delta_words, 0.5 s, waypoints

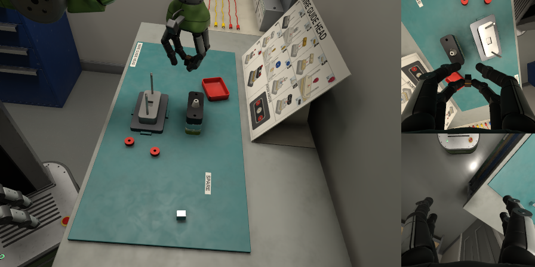R -270 390 108, 0 100 0, 80 0 60, 126, tips 18 -74 147, 18 74 147, -18 74 147, -18 -74 147. L 4 389 559, 0 100 0, -90 0 43, 26, tips 18 21 147, 18 -21 147, -18 -13 148, -18 14 148. Base. Camera 580, 8 77 64, 99 -11 0

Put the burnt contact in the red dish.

R away 2 tipaway 0 L right 2 down 2 away 4 tipaway 0 close 1t500500500i500501499m500505498r500495498 B500500500
